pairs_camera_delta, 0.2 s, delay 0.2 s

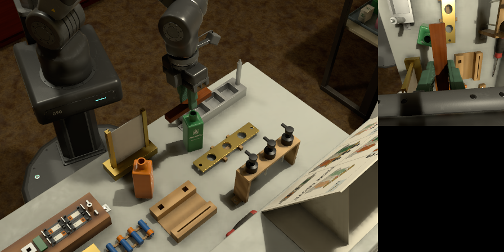R -2 -60 1237, 8 71 70, 66 49 -57, 22. Camera 1128, 0 -64 -77

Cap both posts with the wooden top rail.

position x=-102 y=+9 z=-9 rotation rx=+1.3 ry=-0.6 rz=+1.6 grip=-21
